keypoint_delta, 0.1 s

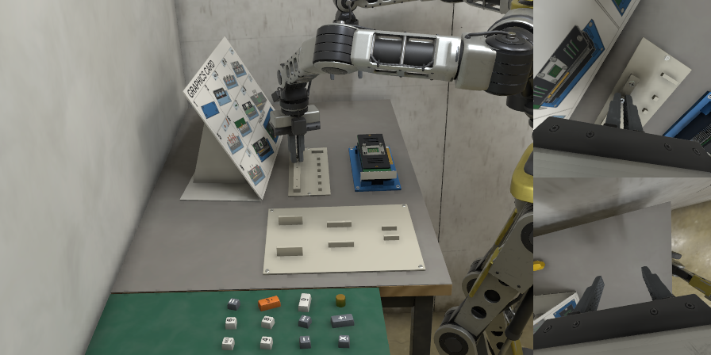R 184 601 1760, 0 100 0, 100 0 -4, 67. L 27 695 1441, 0 100 0, 97 0 23, 7. Base. Camera 722, -3 46 89, 100 7 0

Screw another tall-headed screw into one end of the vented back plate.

R500500500500500500500500500 L500493500493501498507501502 B500500500
